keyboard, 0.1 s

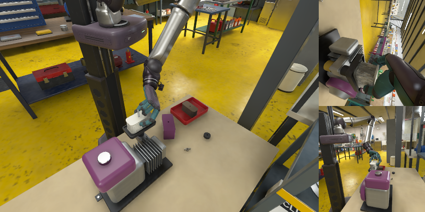R -70 449 419, -62 57 -54, 66 0 -75, 38, tips 15 15 124, 23 69 125, 6 69 125, -10 43 56, -22 42 51. Base. Camera 674, 1 67 75, 100 -1 0

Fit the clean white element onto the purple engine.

> x15
